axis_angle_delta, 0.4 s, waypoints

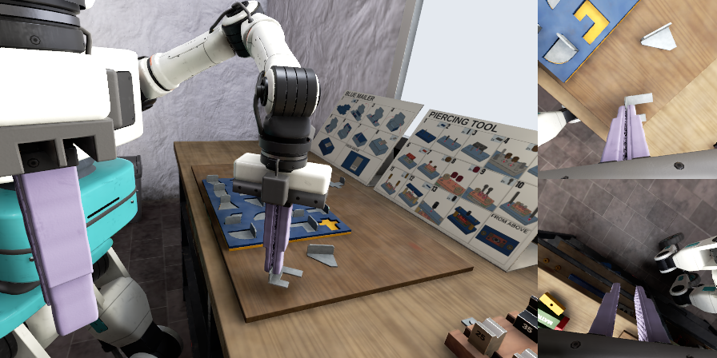R 330 -275 181, 0 0 -100, -82 57 0, 24. L 451 -31 58, 1 0 -100, 99 -11 1, 1. Base. Camera 492 -420 350, -14 92 -36, 98 18 8

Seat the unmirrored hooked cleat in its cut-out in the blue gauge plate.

right position: 0.1 -0.1 0.0; rotation: -0.15 0.11 0.98 0.9
left position: 0.0 2.5 1.5; rotation: 0.01 0.00 -1.00 21.8; gripper: 0.0
base: 0.0 0.0 0.0
